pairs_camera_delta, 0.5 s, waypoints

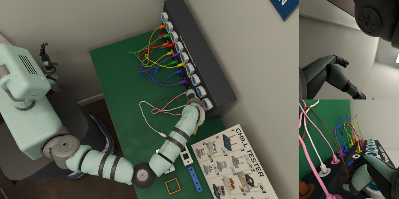R 223 -15 993, 58 1 82, -38 -88 29, 6, tips 18 25 91, 16 50 93, 5 38 52. L -473 -213 1010, 72 -12 -69, 43 86 29, 81, tips 13 10 103, 18 -89 104, 3 -90 105. Base. Camera 1875, 0 -31 -95

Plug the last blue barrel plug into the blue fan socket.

R: position x=-80 y=-34 z=+11 rotation rx=+0.6 ry=-4.7 rz=-14.9 grip=+7 thumb thumb_x=-3 thumb_y=-4 thumb_z=-1 index index_x=-1 index_y=+7 index_z=-1 middle middle_x=+0 middle_y=-1 middle_z=+8 | L: position x=-2 y=+0 z=+0 rotation rx=+0.3 ry=+0.1 rz=+0.0 thumb thumb_x=+0 thumb_y=+0 thumb_z=+0 index index_x=+0 index_y=+0 index_z=+0 middle middle_x=+0 middle_y=+0 middle_z=+0 | base forward=+0 left=+0 turn_left=+0.0
